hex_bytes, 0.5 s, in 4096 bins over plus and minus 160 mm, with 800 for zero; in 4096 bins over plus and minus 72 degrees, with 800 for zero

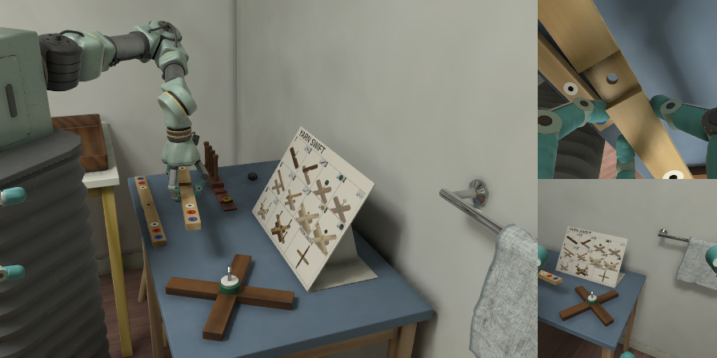R -323 309 559, 79 7 61, 54 39 -75, 142, tips 0 -82 147, 71 41 147, -71 41 147. L -206 579 1168, 1 100 0, 97 -1 24, 36, tips 0 31 147, 20 -13 145, -19 -13 145. Base. Camera 1477, 1 42 91, 100 -2 0

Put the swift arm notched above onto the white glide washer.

8007FD7FD8008008000008008008008008008008008008002348C77507F581090BDB88007FB7F280D80F8017EE8047F7800800800
